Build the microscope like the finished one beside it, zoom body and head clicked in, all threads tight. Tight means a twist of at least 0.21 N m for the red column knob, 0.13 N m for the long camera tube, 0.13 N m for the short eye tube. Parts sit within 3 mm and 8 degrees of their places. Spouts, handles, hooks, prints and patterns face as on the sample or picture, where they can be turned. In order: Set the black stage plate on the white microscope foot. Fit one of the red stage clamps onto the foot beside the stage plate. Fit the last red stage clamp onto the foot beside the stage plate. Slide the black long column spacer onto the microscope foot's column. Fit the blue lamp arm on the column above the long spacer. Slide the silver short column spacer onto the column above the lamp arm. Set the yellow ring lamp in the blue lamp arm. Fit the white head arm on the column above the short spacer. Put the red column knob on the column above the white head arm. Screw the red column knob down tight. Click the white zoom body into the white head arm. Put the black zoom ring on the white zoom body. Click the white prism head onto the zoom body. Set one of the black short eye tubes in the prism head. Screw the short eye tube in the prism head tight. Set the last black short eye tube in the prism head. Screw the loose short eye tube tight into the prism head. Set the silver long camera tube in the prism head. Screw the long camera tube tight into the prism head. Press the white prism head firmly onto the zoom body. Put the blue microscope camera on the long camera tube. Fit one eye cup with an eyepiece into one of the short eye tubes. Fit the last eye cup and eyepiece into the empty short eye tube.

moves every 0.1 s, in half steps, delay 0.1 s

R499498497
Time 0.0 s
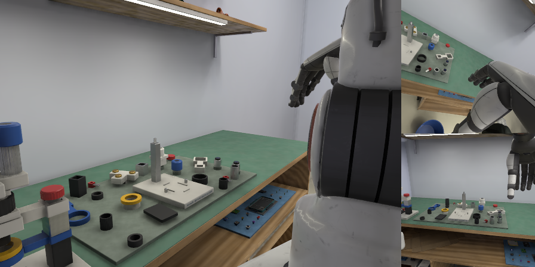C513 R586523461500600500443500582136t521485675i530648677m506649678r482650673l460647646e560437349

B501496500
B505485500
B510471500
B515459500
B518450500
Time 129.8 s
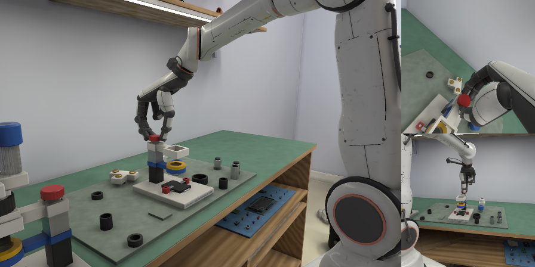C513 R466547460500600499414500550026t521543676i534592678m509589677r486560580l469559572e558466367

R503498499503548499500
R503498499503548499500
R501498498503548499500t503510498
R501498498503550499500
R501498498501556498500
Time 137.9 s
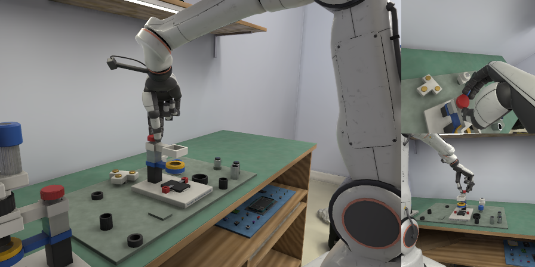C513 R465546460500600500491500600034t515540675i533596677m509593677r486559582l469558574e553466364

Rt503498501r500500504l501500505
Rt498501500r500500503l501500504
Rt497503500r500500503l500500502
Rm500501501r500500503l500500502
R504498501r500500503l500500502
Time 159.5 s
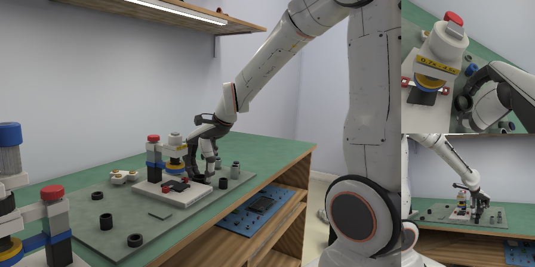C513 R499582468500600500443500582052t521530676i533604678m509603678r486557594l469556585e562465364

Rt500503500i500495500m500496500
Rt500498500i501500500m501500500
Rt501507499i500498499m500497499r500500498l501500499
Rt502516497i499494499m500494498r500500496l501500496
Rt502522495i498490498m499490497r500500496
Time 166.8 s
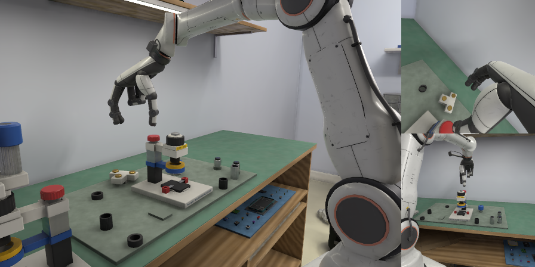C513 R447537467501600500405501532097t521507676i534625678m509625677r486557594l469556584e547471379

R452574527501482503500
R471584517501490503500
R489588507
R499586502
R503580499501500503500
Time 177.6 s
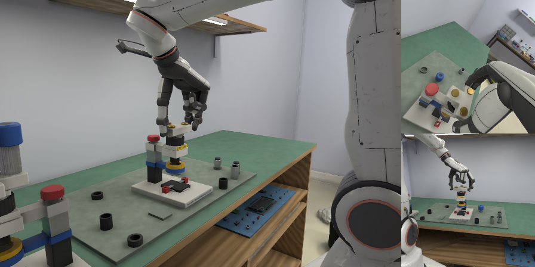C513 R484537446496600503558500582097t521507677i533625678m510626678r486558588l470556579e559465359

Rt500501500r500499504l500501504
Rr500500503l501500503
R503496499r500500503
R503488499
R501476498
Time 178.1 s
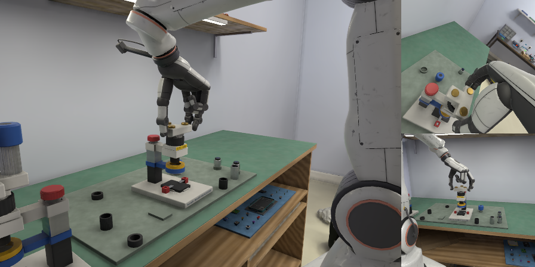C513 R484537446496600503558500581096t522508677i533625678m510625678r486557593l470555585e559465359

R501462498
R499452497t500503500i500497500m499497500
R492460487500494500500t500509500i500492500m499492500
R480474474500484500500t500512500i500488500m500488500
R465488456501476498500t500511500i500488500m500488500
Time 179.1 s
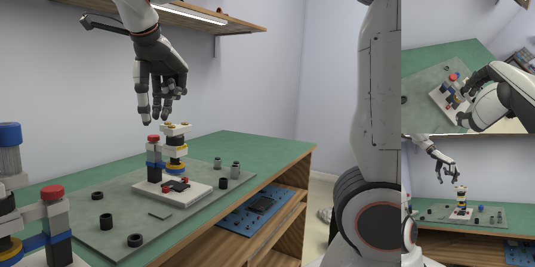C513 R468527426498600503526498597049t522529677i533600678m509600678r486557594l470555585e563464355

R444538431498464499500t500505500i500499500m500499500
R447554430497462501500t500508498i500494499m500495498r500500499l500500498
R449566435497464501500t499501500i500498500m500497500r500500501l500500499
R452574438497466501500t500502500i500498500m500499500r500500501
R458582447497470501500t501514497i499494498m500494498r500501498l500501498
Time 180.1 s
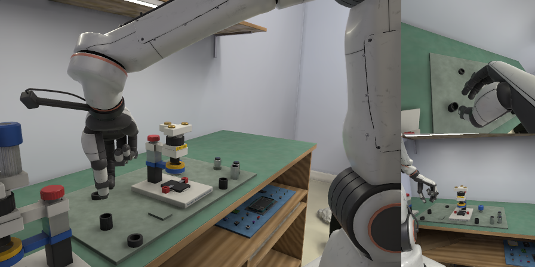C513 R446564398501600501474500597029t522542676i534592678m509593677r486557593l470555584e556465354

R503548503
R504528501
R504512501
hold
hold
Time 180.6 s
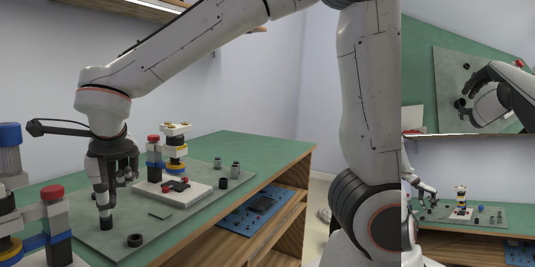C513 R446574399500600500474500597032t521540677i534593678m509593678r486557594l470555585e552465355

hold
R500504500
R500510500
R502518501
R502522501t500503500i500498500m500498500
R502518501t500506500i500496500m500496500
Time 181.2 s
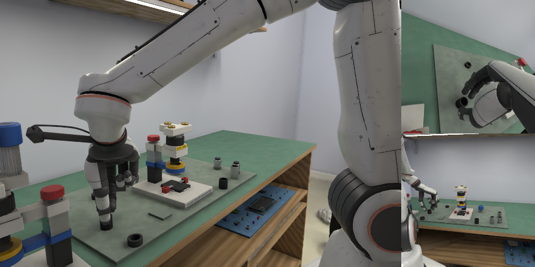C513 R445577399500600500474500597032t521540677i534593678m509593678r486557594l470555585e551466355

R502512501502500501500i500496500m500496500
Rt500504500i500496500m500496500
Rt500499500i500499500m500499500
Rt500503499i499499500m500499500r500500499l500500499
Rt501508498i499497499m500498499r500500496l501500496
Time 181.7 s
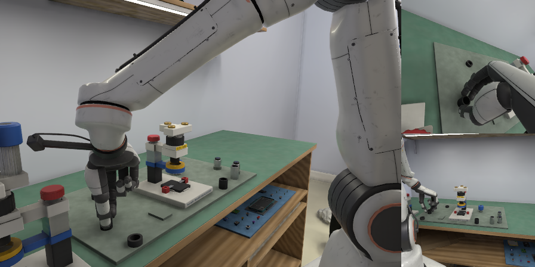C513 R445580399499600501474499597023t521544677i534589678m509589678r486557594l470555585e549466355

R502498501t501511497i499496498m500496498
R502490501i499495498r500500496l501501496
R502478501i499494499m500495499r500500496l501501496
R502456501m500496499r500500496
R502438501t500508498r500501496l500501497
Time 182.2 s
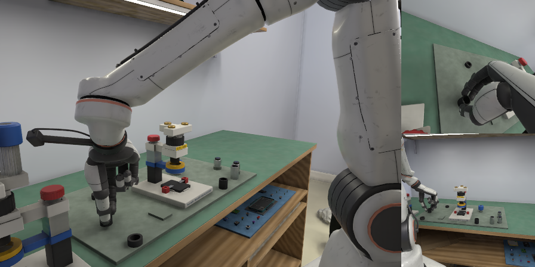C513 R445577399499600501474499597019t522547676i533589678m509588677r486557587l470556579e550466355

R502422501r500501496l500501497
R505416504498498499500
R515408516500492500500r499501496l500501497
R528412529500484500500
R540418544500478500500
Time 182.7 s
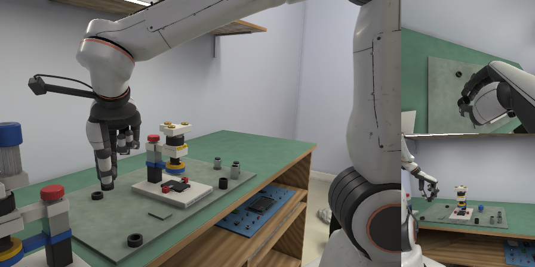C513 R448554401499600501470499595019t521547676i533588678m509588677r486558582l469558574e560464354

R550420556500472500500r500502498l500501498
R555426560502470501500
R554428562502470501500
R554434562502470501500
R554440562504470501500
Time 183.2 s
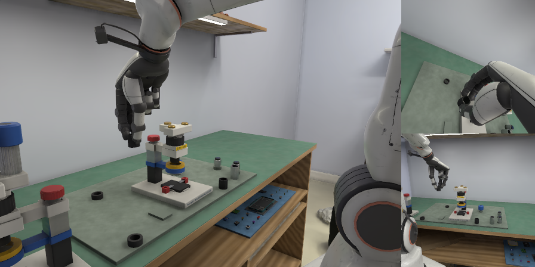C513 R461534417499600501445499584019t521547676i533588678m509588677r486560579l469559572e577464349

R553452559504470501500
R552464557502472501500
R550476556502472501500
R547486553502474501500
R541496546503478499500
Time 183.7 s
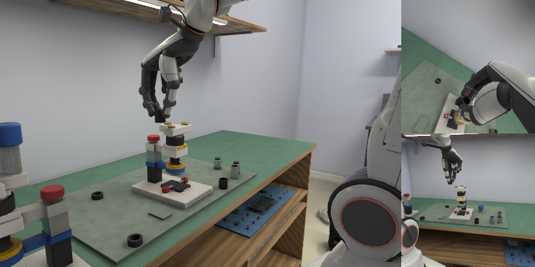C513 R475523433497600502424497565019t521547676i533588678m509588677r486560579l469559572e580465342

R530504534503484499500
R517512517502490501500
R507516505
R502512501501500498500
hold
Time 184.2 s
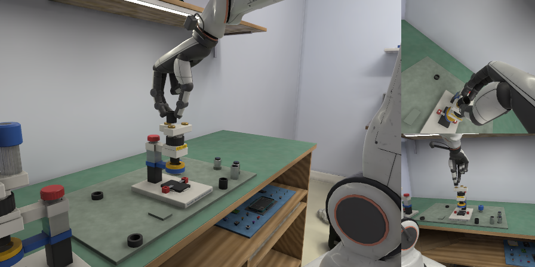C513 R480526439497600503418496557019t521547676i533588678m509588677r486560579l469559572e577465342

hold
hold
R503500499499500504500
R504502499497500508500
R504504499
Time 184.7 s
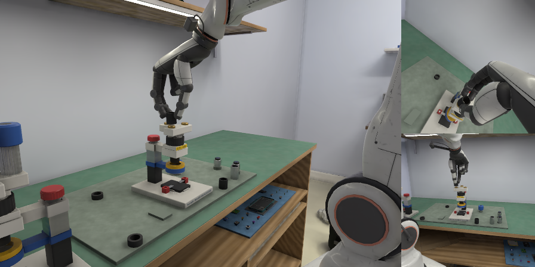C513 R480526439496600502418495557019t521547676i533588678m509588677r486560579l469559572e577465342

R502506501
R500508500501500498500
R500508500500500494500
hold
R500500500501500498500
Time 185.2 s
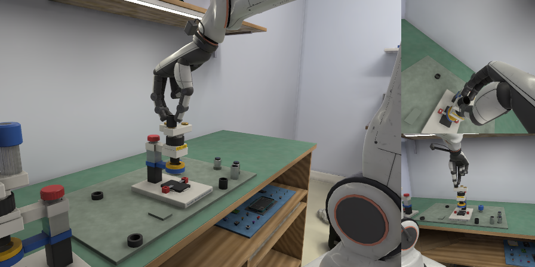C513 R480528439497600502418497557019t521547676i533588678m509587677r486560579l469559572e576465342

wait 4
R501500498
Rt499508498i500495498r499501500
hold
hold
R501500498498520499500
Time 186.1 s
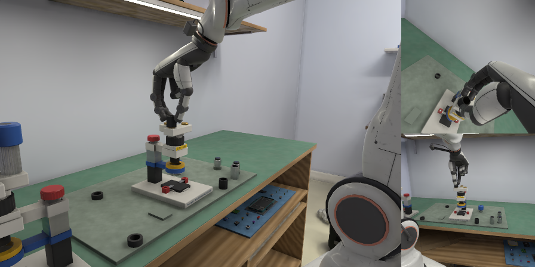C513 R480528439497600502418496557019t520547676i534587677m509587677r485561579l469559572e577465342

R501502498498542499500t501506499i499497500m500497499
R501500498500550500500t502505499i499498500m500498499
R501500498500550500500t502507498i499497499m500497499
R501502498498554499500t502508498
R500502500498556499500
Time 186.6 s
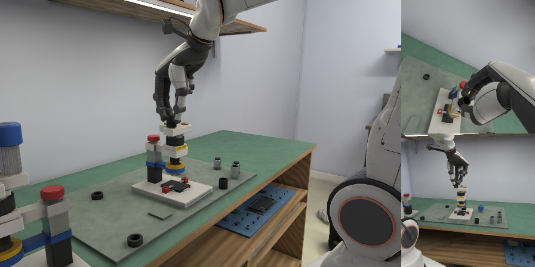C513 R480528439497600502442497582020t520547676i534588678m509588677r485561580l469559572e579465342

R500500500501558498500i499496499
R500500500501564498500
R498502499498578499500
R497502501496590499500
R497500501496598499500
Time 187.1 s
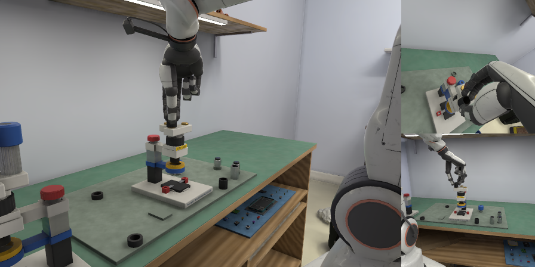C513 R480528439496600502500498600020t521547676i534588678m509588677r485561580l469559572e574464349

R497502501496600499500
R499502502497594497500
R499502502496592499500
R499502502496570499500t501504499i500497499m500498499
R499502502496538499500t500501500i500499500m500499500
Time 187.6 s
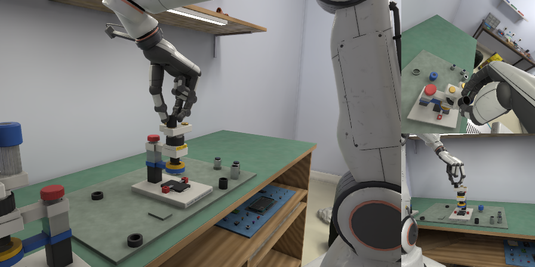C513 R479528439496600503579501561020t521547676i534588678m509588677r485561580l469559572e549466363

Rt500499500i500501500m500501500
Rt500498500i500502500m500502500
R503502499499482497500t501498500i500503500m500502500
R504500499501448498500t501497500i500503500m500502500
R506498500502422501500i500501500m500502500
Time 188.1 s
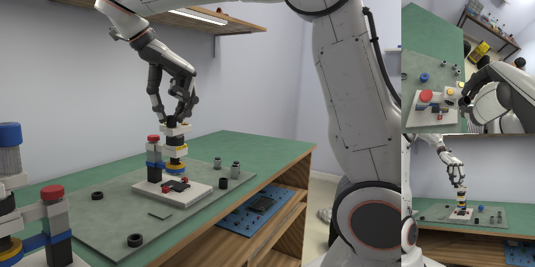C513 R479529439498600502585501552024t520545676i534590678m509590678r485561580l469559572e545468366

R507496498502410501500t500498500m500501500r500499502l500499502
R505496498502406501500t500498500r501500505l500498505
R504496499504404501500r501498505l500497508
R506496500503400503500i500501500r501498509l500499505
R506494500503414503500t501499500r500498507l501500502
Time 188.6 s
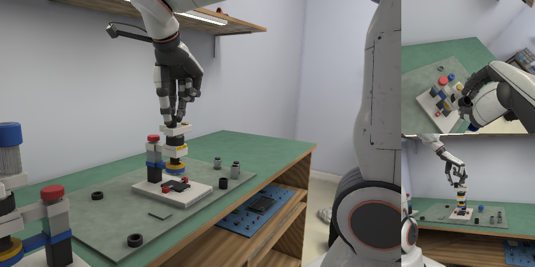C513 R480529439499600501518499598029t521542676i534591678m509592678r486560584l468557577e568464353

R504494501505428504500r499499507l501500502
R502496501503438503500r499500503
R504496501503442503500r500500502l501500502
R503498503503444503500r500500501l501500502
R503496503501450503500l500500502
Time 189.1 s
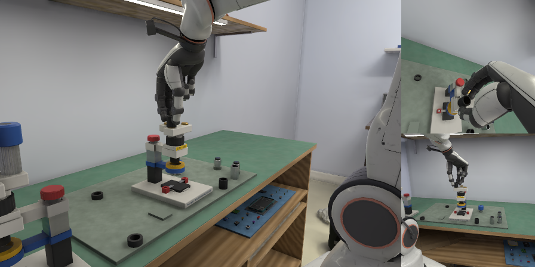C513 R480529439499600501450498587030t521541676i534592678m509592678r486558593l469556581e579465343

R503498503501450503500l500500502
R503498503501450503500l500499502
R501498503501448503500
R501498503500448500500l501499501
R502498501500448500500
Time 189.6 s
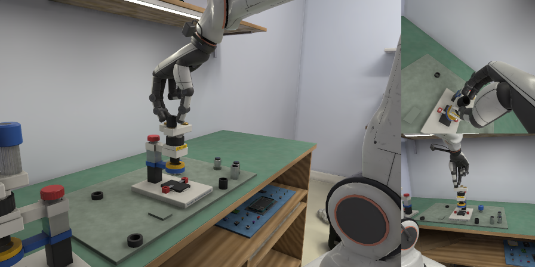C513 R480529440498600502415497553030t521541676i534592678m509592678r486557593l469556584e575465343

R499498502499444502500
R499498502499438502500
R499498502500432500500
R501498503500428500500
R499498502501424498500
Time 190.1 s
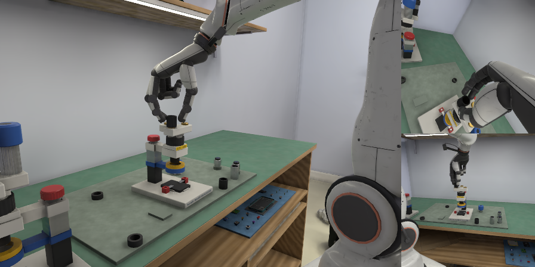C513 R480529440498600503400498498030t521541676i534592678m509592678r486557594l470555584e567464355

R500500500499418497500t500501500i500499500m500499500
R500500500499416497500t500504500i500496500m500496500
R500500500499416497500m500495500
R498498499499430497500t500504500i500496500m500495500
R498500499497464497500t500503500i500496500
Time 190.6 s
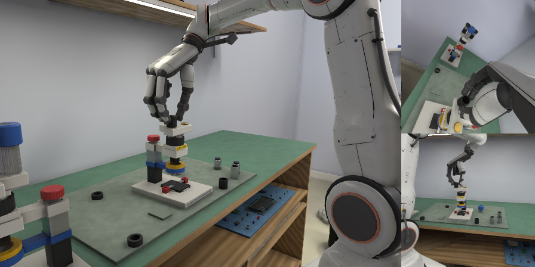C513 R480529440497600504430500429024t522544676i534590678m509588678r486557594l470555584e554468376

R501500498496504499500t500499500i500499500m499500500
R504498499496546499500t500503499i499498499m500499499r500500499l500500499
R506498500498572499500t501508498i499497499m500498499r500500496l501500496
R504498499499580502500t501509498i499496499m500497499
R504498499499584504500i499495499m500496499r500500496l501501496
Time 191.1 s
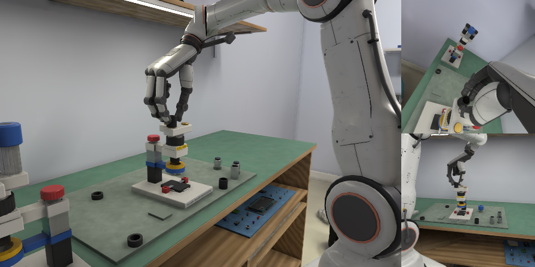C513 R480529440499600502420500441020t521546676i534588678m509586677r486557592l470555583e556467374

R505496498501582504500r500500496l501501496
R503496497503576503500t501508498r500501496
R503498497501574503500r500501496l500501497
R503498497501568503500r500501496l500501497
R503498497503560503500
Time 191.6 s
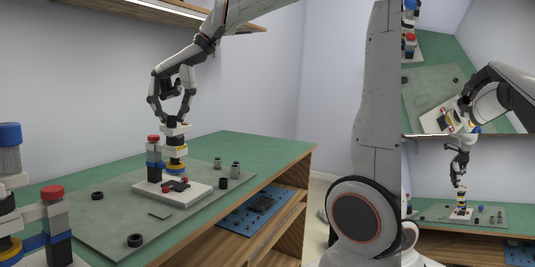C513 R480529440499600500401499511019t521546676i534587678m509585677r486558586l470557577e568464353

R503498497502556501500t501508498r500501496l500501497
R503498497502554501500
R501498496502554501500
R501498496502552501500r499502498l500501499
R501498498500550500500
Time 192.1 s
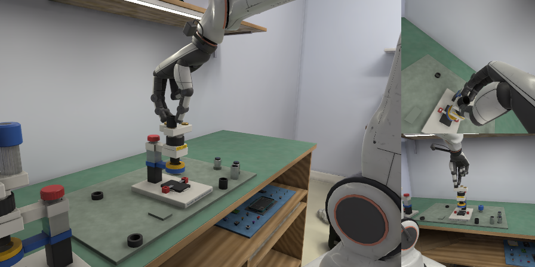C513 R481529440498600501421497561019t521546676i534588678m509585677r486559581l469558573e576465343

R501498498500550500500
R501498496500552500500
R501498496500556500500
R501498498500560500500
R501498498499562497500
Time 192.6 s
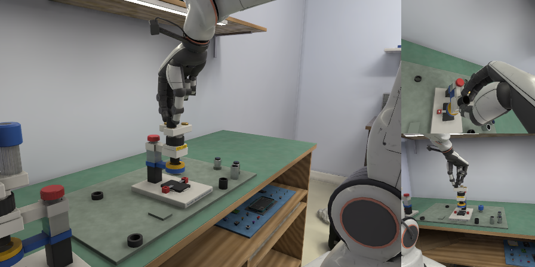C513 R481529439497600501460497592019t521547676i534588678m509585678r486560580l469559572e579465343

R499498497499576497500
R499500497498590499500
R499498497498596499500
R498498499496594499500
R498500499496594499500
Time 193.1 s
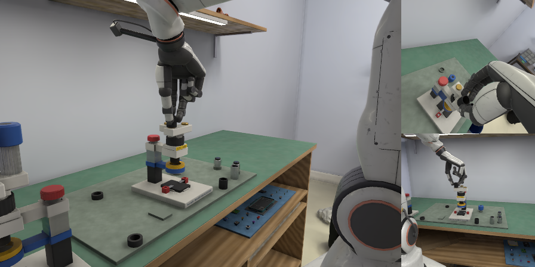C513 R480529439496600503535499594019t522546676i534588678m509585678r486560580l469559572e566464354

R498500499496592499500
R498500499496578499500t501504499i500497499m500498499
R498500499496542499500t500501500i500499500m500499500
Rt500499500i500501500m500501500
Rt500498500i500502500m500501500
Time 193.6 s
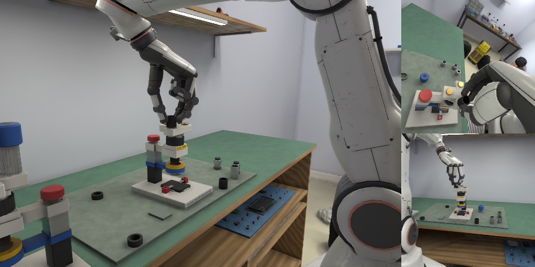C513 R479529439497600503588501548019t521546676i534588678m509586678r486560580l469559572e545468366

R502500501498484499500t500498500i500502500m500502500
R504498499501450498500t501497500i500503500m500503500
R506496500503420499500m500503500
R507496498502408501500m500504500r500499502l500499502
R505496498502408501500t500499500r500496504
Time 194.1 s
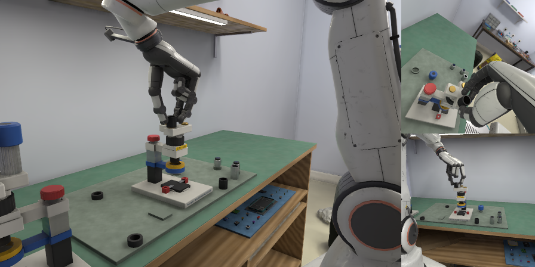C513 R480529439499600501567500575027t522543676i534592678m509589678r486560580l469559572e553465361

R504496499504404501500r500498508l501497507
R504496499503402503500t500499500r500499506l501499504
R504494499503414503500r500500504l502497505
R504494501505428504500r500500503l501498504
R504496501503438503500r500500503l501498504
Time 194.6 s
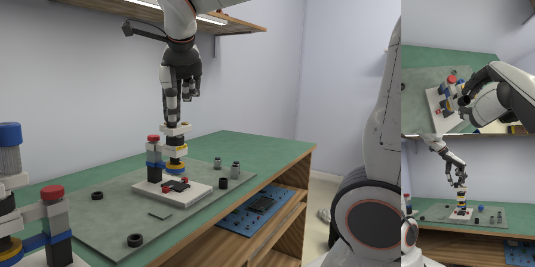C513 R480529439500600501484499599029t522542676i534592678m509592678r486557588l469556579e576464347

R504498501503440503500r500500503
R503498503503446503500r500500503l500501502
R503496503501448503500r500500503
R501496503501450503500l500501502
R501498503501450503500
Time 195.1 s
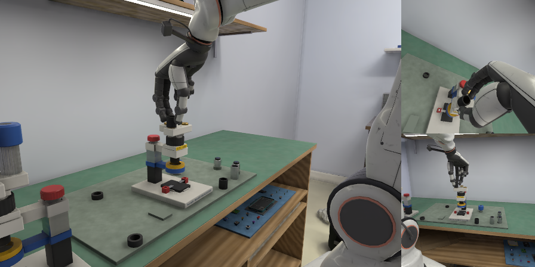C513 R481529439499600502434498575029t522541676i534592678m509592678r486557593l470555584e578465342

R501500503499450502500
R501498503499448502500
R501496503499448502500
R501498503500446500500
R499500502500438500500
